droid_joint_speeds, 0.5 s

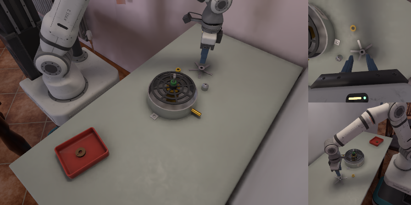R joints -47 28 91 0 61 18, 442 409 81, 0 -1 -100, -48 88 -1, 39. Torso joints 363. Camera 719 -205 604, -40 47 -79, 75 66 1

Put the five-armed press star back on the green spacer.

[-0.02, 0.09, 0.02, 0.00, -0.11, 0.02, 0.65, 0.000]
